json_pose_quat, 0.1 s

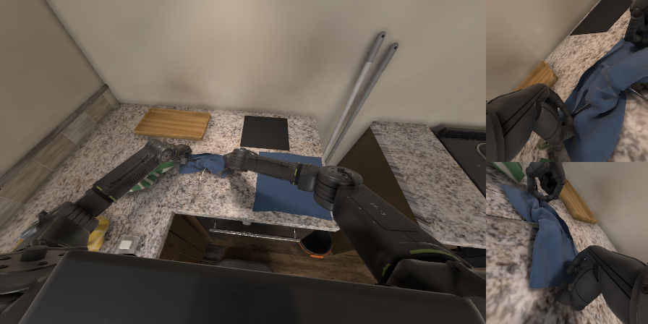R 527 112 914, 0 0 -100, 85 52 0, 6, tips 15 26 90, 15 54 92, 5 36 62, -8 34 55, -18 33 50. L 547 307 929, 0 0 -100, -99 14 0, 0, tips 15 -31 92, 16 -43 91, 5 -38 54, -8 -35 49, -18 -35 44. Base. Head 6 54. Camera 127 9 1540, 58 6 -81, 10 -100 0
{"right": {"position": [0.527, 0.112, 0.914], "rotation": [0.001, -0.489, -0.872, 0.000], "gripper": 0.006, "thumb": [0.015, 0.026, 0.090], "index": [0.015, 0.054, 0.092], "middle": [0.005, 0.036, 0.062], "ring": [-0.008, 0.034, 0.055], "little": [-0.018, 0.033, 0.050]}, "left": {"position": [0.547, 0.307, 0.929], "rotation": [0.001, 0.654, -0.756, 0.001], "gripper": 0.000, "thumb": [0.015, -0.031, 0.092], "index": [0.016, -0.043, 0.091], "middle": [0.005, -0.038, 0.054], "ring": [-0.008, -0.035, 0.049], "little": [-0.018, -0.035, 0.044]}, "base": [0.000, 0.000, 0.000], "head": [0.100, 0.948]}

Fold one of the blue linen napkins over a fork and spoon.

{"right": {"position": [0.528, 0.115, 0.932], "gripper": 0.007, "index": [0.014, 0.054, 0.092], "middle": [0.005, 0.037, 0.063], "ring": [-0.009, 0.034, 0.056], "little": [-0.018, 0.033, 0.051]}, "left": {"position": [0.546, 0.308, 0.930], "thumb": [0.015, -0.037, 0.089], "index": [0.017, -0.038, 0.089], "ring": [-0.008, -0.034, 0.049], "little": [-0.018, -0.034, 0.044]}}
